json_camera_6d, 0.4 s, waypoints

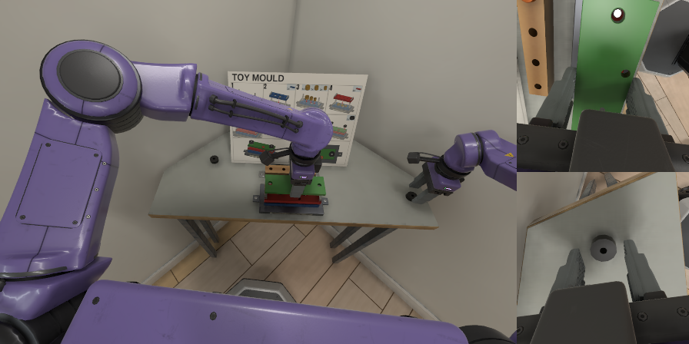R 500 65 638, 0 56 83, -24 80 -55, 47. L 104 32 575, 0 56 83, -5 83 -56, 58. Base. Camera 1422, 0 -56 -83
{"right": {"position": [0.500, 0.065, 0.638], "rotation": [0.971, 0.197, -0.137, -0.240, 0.802, -0.547], "gripper": 0.047}, "left": {"position": [0.104, 0.032, 0.575], "rotation": [0.999, 0.039, -0.026, -0.047, 0.827, -0.560], "gripper": 0.058}, "base": [0.000, 0.000, 0.000]}

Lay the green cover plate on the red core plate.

{"right": {"position": [0.500, 0.064, 0.637], "rotation": [0.972, 0.194, -0.134, -0.235, 0.804, -0.546], "gripper": 0.047}, "left": {"position": [0.104, 0.044, 0.593], "rotation": [0.999, 0.033, -0.020, -0.039, 0.826, -0.562], "gripper": 0.048}, "base": [0.000, 0.000, 0.000]}
